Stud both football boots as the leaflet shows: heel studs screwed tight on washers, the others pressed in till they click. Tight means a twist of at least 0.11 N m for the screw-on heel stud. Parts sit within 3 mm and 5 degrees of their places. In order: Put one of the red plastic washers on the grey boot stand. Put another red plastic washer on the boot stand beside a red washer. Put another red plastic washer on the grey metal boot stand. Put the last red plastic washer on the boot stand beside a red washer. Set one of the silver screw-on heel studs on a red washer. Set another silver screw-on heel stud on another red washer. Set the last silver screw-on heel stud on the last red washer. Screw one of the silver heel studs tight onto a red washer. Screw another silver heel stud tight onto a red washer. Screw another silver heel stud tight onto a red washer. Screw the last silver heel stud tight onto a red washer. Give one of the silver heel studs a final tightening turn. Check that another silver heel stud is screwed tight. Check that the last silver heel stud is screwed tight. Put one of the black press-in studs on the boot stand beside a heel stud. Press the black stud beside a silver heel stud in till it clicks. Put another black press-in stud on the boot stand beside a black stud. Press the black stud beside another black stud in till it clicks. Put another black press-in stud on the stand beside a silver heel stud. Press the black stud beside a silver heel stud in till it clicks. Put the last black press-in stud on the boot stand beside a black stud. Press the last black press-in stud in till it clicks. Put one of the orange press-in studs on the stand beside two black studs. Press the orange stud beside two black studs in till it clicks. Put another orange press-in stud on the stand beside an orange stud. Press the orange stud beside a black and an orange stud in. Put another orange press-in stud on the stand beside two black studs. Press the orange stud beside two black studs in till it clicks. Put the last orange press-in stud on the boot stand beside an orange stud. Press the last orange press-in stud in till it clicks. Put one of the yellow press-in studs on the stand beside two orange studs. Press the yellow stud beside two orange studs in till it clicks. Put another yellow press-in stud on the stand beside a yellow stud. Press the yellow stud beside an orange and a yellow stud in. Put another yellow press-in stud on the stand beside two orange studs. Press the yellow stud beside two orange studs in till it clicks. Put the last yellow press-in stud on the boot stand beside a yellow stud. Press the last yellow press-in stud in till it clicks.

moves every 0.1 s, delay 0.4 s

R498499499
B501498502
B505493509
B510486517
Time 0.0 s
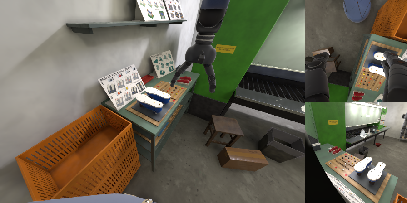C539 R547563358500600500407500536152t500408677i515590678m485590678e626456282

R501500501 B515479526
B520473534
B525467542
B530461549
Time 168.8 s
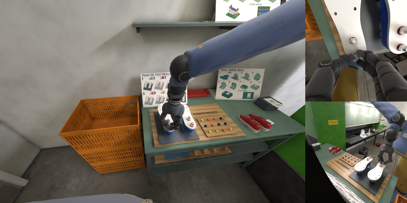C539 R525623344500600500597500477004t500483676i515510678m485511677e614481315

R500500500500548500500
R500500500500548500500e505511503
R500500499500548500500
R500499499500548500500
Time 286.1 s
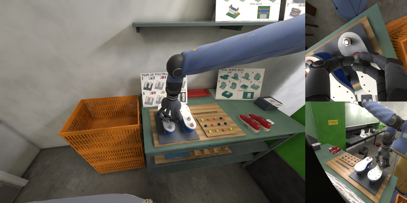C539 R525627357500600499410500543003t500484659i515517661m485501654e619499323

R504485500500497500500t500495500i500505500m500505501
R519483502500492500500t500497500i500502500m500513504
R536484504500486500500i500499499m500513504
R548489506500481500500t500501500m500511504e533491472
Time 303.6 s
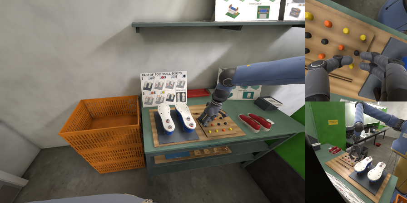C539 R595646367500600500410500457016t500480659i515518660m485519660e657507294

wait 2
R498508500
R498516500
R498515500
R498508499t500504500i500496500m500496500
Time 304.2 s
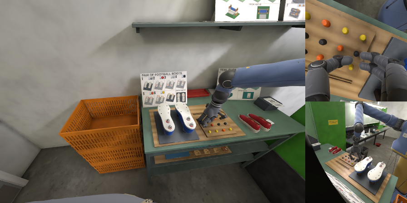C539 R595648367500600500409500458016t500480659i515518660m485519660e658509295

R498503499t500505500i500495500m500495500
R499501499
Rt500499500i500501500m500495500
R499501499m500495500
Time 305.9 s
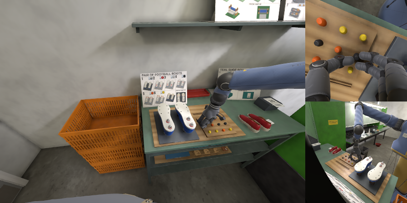C539 R594650367500600500409500460006t500484658i515517660m485508659e658510296

R463466518499525500500e478489519
R459476520500525500500e474495525
R459486521500522500500e474500527
R462493518500518500500e475504526
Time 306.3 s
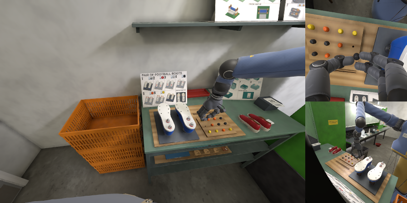C539 R590633369500600500401500483005t500484658i515517660m485507658e655502294

R468497515500513500500e480506522
R475500511500509500500e486507517
R486503506500505500500e492506511
R493504502500502500500
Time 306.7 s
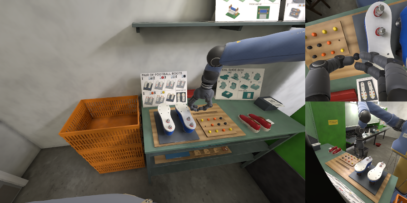C539 R574622378500600500402500519005t500484658i515517660m485507658e645498303

R497502500
hold
R499499499501500500500
hold
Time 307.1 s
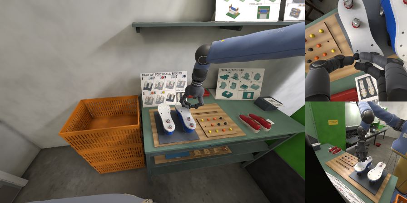C539 R564622383500600499406500534005t500484658i515517660m485507658e637499311

hold
hold
hold
hold
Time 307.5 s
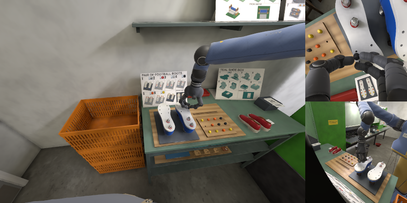C539 R563623383500600500406500534005t500484658i515517660m485507658e637500311

hold
R498502497
R498505495
R499506496
R499504498
R498503499
R498503499
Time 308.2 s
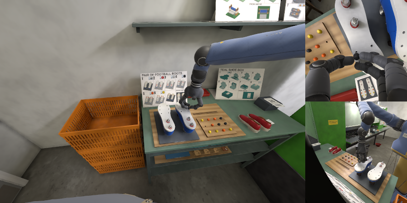C539 R563624382500600500406500534005t500484658i515517660m485507658e638500311

R499503499
R499503499
hold
hold
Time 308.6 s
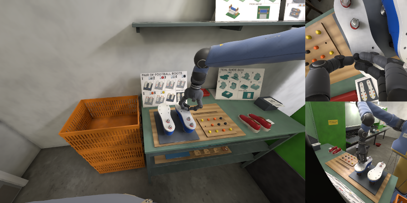C539 R563626381500600500406500534005t500484658i515517660m485507658e638502312

Rt500504499i500494498
hold
Rt500503499i500495498
R499500500t500501499i500498499
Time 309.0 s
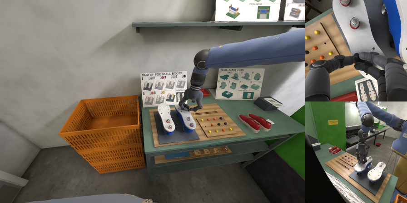C539 R563628381500600500406500534005t500484658i515517660m485507658e638503312

R499501500t500499499i500501500m500501500
Rt500497499i500502499m500503500
R499498499t500496500i500504500m500504500
R499493499500500501500t500496500m500504500
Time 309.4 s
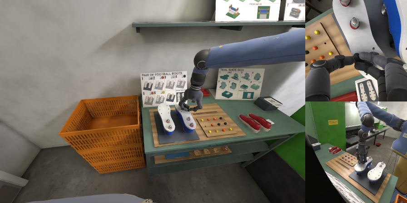C539 R563628381500600500406500534005t500484659i515517660m485507658e638503312

R498489499501500502500t500498500
R495488499501500503500i500499500m500507501
R491489499501500504500i500498500m500507502
R487493499501500504500t500500501
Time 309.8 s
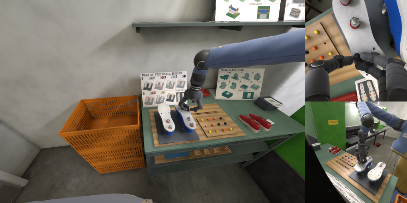C539 R563628381500600500406500534011t500481658i515520660m485509658e638503312

R486498499502500504500m500504501e504505499
R490505499501500503500e504507500
R495509499
R498512500
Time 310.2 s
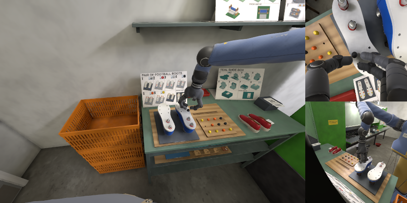C539 R561624381495600502406495534015t500480658i515519660m485516659e641503310

R498514500
R498513500
Rt500498506
Rt500497507
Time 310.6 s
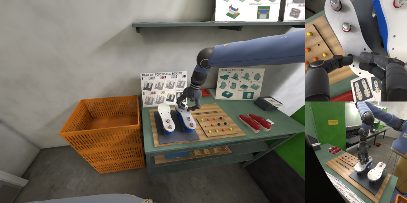C539 R558625382492600503406492534015t500481656i515519660m485519660e642504310

R496510500t500496508
R496509500t500496509
R496504500t500495509
R499497500t500495510
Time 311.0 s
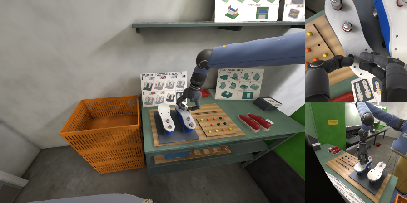C539 R559626382493600503406492535014t500482653i515519660m485519660e641505311

R511490497500500501500t500495509
R527485494500501500500e520493478
R542488491500502500500t500498501e525493472
R550494489500502499500t500502496e527498471
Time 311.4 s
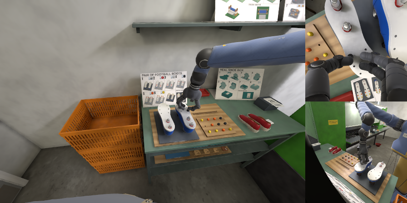C539 R558625382493600502406492535015t500481657i515519660m485519660e641505311

R553500489499502498500t500503494e527503473
R552502491499502498500e524504475
R552506492499502497500e522505476
R552509491499502497500e521507477
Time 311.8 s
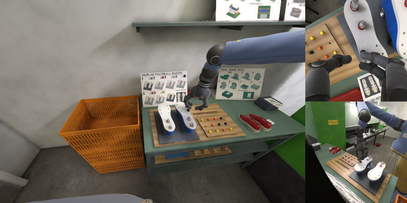C539 R572621379493600502407493536019t500477664i515519660m485519660e648502302

R551514490499503497500e520510479
R549518490499503498500e519513482
R544526491499502498500e516517487
R538532493500502497500e513520492
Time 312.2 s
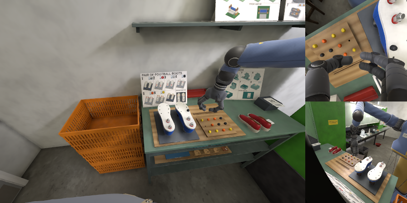C539 R595623375495600502408495539016t500480659i515519660m485519660e658503291

R526536495500502497500e509522499
R514534497e505520504
R505525499500501499500
R500514499
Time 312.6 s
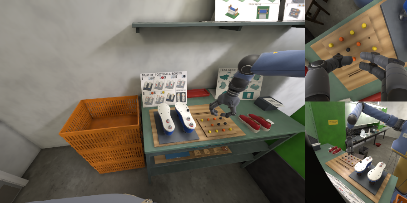C539 R616633372498600500409498542016t500480659i515519660m485519660e666507283

R499506499
hold
R499499499
hold
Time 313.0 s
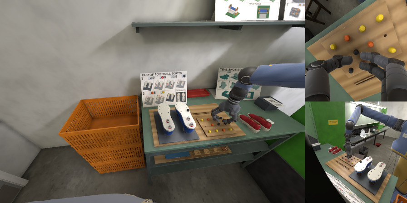C539 R622646371499600500410499544016t500480659i515519660m485519660e669515283

hold
hold
hold
hold
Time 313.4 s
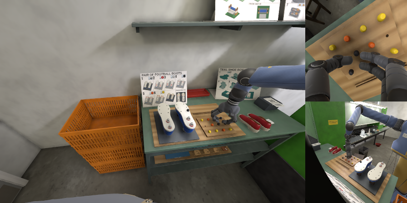C539 R622647371500600500410500544016t500480659i515519660m485519660e669516283

R498498500
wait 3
R498507499
R498515499
R498515500
R499508500t500504500i500496500m500496500
R498503500i500495500m500495500
